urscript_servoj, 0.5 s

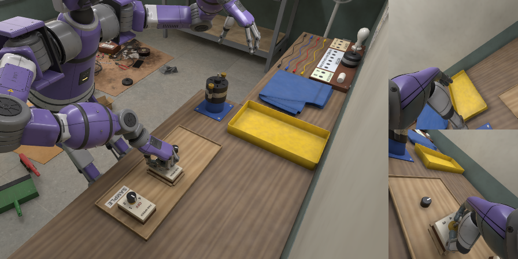R joints 127 49 -123 125 -142 46 -107, 468 -105 36, 0 0 -100, 88 47 0, 14, tips 17 26 106, 17 68 108, 7 44 74, -10 41 66. L joints 107 49 -35 108 64 -110 39, 525 251 340, 0 0 -100, -100 0 0, 96, tips 15 12 123, 21 -106 124, 4 -106 125, -13 -107 122. Torso joints 388. Base. Camera 840 -590 761, -35 65 -67, 86 51 5
servoj([2.2112, 0.8529, -2.1550, 2.1732, -2.4864, 0.7951, -1.8668]) # right
rq_move(217) # right
set_thumb([0.017, 0.026, 0.106]) # right
set_index([0.017, 0.068, 0.108]) # right
set_middle([0.007, 0.044, 0.074]) # right
set_ring([-0.010, 0.041, 0.066]) # right
servoj([1.8639, 0.8614, -0.6029, 1.8907, 1.1199, -1.9248, 0.6816]) # left
rq_move(0) # left
set_thumb([0.015, 0.012, 0.123]) # left
set_index([0.021, -0.106, 0.124]) # left
set_middle([0.004, -0.106, 0.125]) # left
set_ring([-0.013, -0.107, 0.122]) # left
set_torso([0.388])
set_base([0.000, 0.000, 0.0000])

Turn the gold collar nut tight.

servoj([2.1441, 0.8219, -2.0833, 2.2098, -2.5438, 1.0174, -1.6312]) # right
rq_move(230) # right
set_thumb([0.017, 0.030, 0.106]) # right
set_index([0.017, 0.061, 0.107]) # right
set_base([0.000, 0.000, -0.0002])
